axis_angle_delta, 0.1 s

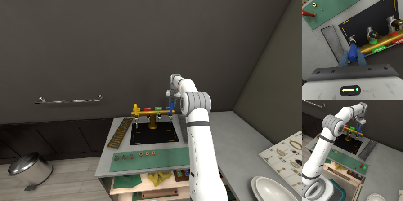R 732 79 325, 0 0 -100, 15 99 0, 26. Base. Camera 13 162 806, 84 11 -53, 13 -99 0

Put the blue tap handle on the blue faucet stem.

position: 0.0 0.0 -0.4; gripper: 0.1
base: 0.0 0.0 0.0
